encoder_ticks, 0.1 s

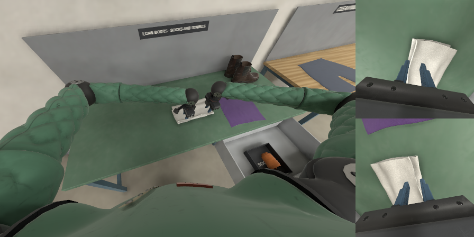R joints 62 63 -84 121 61 -73 -41, 642 -303 276, 17 4 -98, -97 -19 -17, 28. L joints 73 16 -98 109 60 -86 18, 607 -136 277, 17 3 -98, 97 19 18, 28. Torso joints 789. Base. Head -8 54. Camera 135 -16 917, 58 -8 -81, -14 -99 0
2749,2766,1089,3423,2738,1218,1587,28,2879,2230,927,3290,2730,1067,2249,28,789,0,0,2048,1957,2662

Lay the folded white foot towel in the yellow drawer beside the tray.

2748,2764,1089,3422,2737,1219,1588,28,2879,2230,928,3289,2730,1068,2248,28,789,0,0,2048,1956,2662
